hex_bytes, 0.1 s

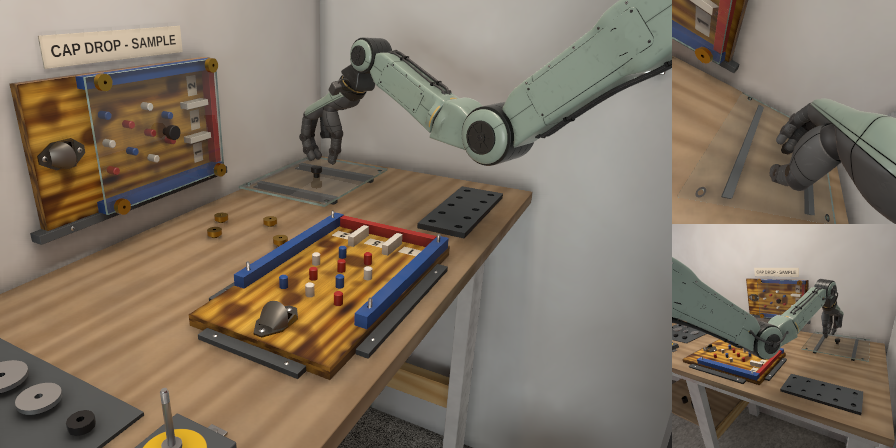R -30 360 1279, 0 100 -1, -73 1 69, 36, tips 19 28 148, 31 83 150, 8 84 150, -14 48 80. Base. Camera 455, 0 39 92, 100 0 0

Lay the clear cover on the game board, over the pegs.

7908B280B8007F4821AFD800800800800800800800800800800800800800800800
